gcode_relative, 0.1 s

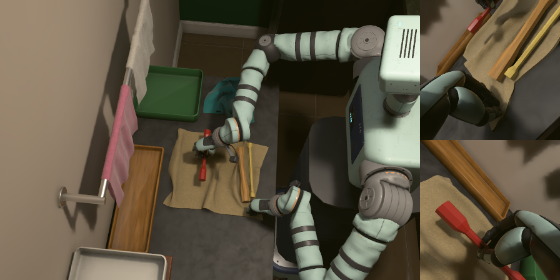R 499 -1 68, 0 0 -100, 100 -1 0, 7, tips 12 29 104, 18 49 105, 3 49 105. L 310 158 14, 0 -1 -100, -100 6 0, 1, tips 13 -33 103, 17 -46 105, 3 -46 105. Base. Camera 439 671 1471, 3 -46 -89, -100 -9 2

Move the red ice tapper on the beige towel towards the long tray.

T1 G91 G1 X0.0 Y0.0 Z0.0 A0.0 B0.0 C0.0 S0.0
T2 G91 G1 X-2.1 Y-0.8 Z-0.2 A0.0 B0.0 C0.0 S2.5
T2 M100 (index) 1.3 -0.3 0.1
